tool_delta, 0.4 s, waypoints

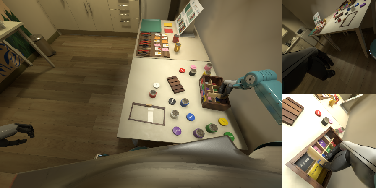R 513 532 337, 4 97 -25, 22 23 95, 0, tips 15 39 124, 24 53 125, 7 53 126. L -509 480 76, 0 100 0, -52 0 -86, 12, tips 15 -33 124, 24 -60 125, 6 -61 125. Base. Head -9 57. Camera 620, 0 84 54, 100 0 0

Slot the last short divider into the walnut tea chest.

R500502508499507497500t501512496i499494498m499493497 L500500500t500501500 B500500500
